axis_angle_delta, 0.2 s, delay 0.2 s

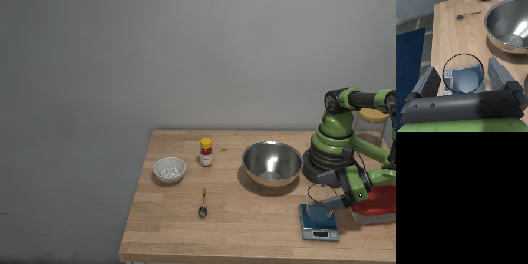R 214 116 1026, 60 -66 -45, -75 -67 -1, 94. Camera 1015 520 1807, -53 -63 -56, -75 66 -3

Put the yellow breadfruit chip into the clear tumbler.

position: 3.0 -4.9 6.0; rotation: 0.98 0.17 0.14 5.0
